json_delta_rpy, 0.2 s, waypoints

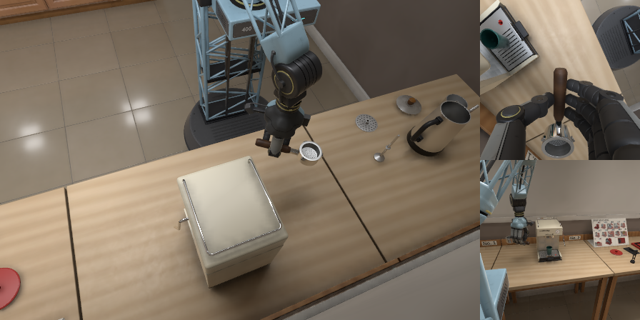R 620 -135 222, 0 0 -100, -82 57 0, 17, tips 0 -21 175, 30 18 177, 0 19 178, -30 19 178. Base. Camera 1026 -452 958, -45 23 -86, 35 93 6

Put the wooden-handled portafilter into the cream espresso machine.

{"arm": {"position": {"x": 7.1, "y": -21.3, "z": 60.0}, "rotation": {"roll": 0.2, "pitch": -0.1, "yaw": -16.6}, "grip": 0.01, "thumb": {"thumb_x": 0.0, "thumb_y": 28.6, "thumb_z": -13.5}, "index": {"index_x": 0.0, "index_y": -14.1, "index_z": -5.4}, "middle": {"middle_x": 0.0, "middle_y": -14.7, "middle_z": -5.7}, "ring": {"ring_x": 0.0, "ring_y": -16.0, "ring_z": -6.5}}, "base": {"forward": 0.1, "left": 0.0, "turn_left": 0.0}}
